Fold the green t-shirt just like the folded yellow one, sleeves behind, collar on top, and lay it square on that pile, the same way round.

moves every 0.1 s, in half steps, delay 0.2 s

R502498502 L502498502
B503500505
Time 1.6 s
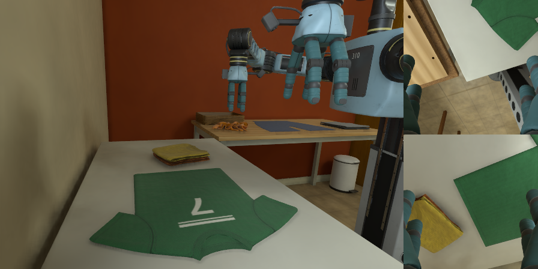C512 R532512450500600500494500400112t519434631i519566631m481566631r481434631e570468516 L549497348500600500507500600112t519566631i519434631m481434631r481566631e614465314

B512499517
B524498535
B536498551
B544498563
B548499570
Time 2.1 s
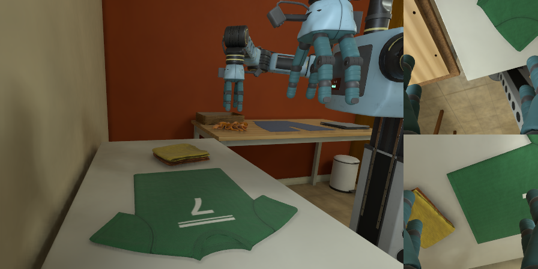C512 R524512441500600500502500400112t519434631i519566631m481566631r481434631e556468510 L550497341500600500498500600112t519566631i519434631m481434631r481566631e616465313

B549499572
B546499568
B540498558
B531498545
B519499528
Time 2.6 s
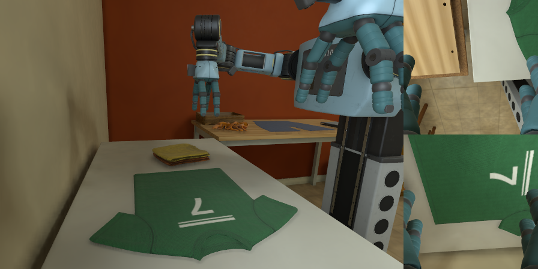C512 R502512412500600500526500403112t519434631i519566631m481566631r481434631e518468486 L551498320500600500474500597112t519566631i519434631m481434631r481566631e624465309

hold
R506498506
hold
hold
hold
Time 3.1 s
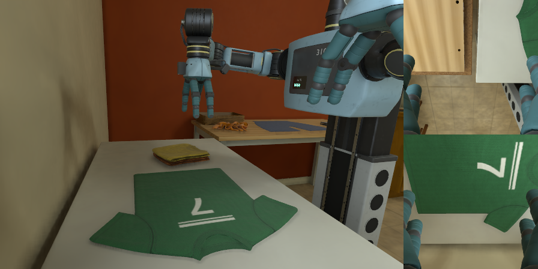C512 R500512406500600500530500405112t519434631i519566631m481566631r481434631e511468481 L554497317500600500470500595112t519566631i519434631m481434631r481566631e626466308

R496502500
hold
hold
hold
hold
